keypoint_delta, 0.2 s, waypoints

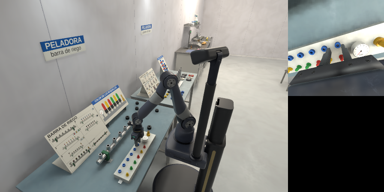R -54 864 872, -1 100 0, 43 0 90, 35. Base. Camera 925, 0 47 88, 100 1 0

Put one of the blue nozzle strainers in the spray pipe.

R500505505500501499500501499
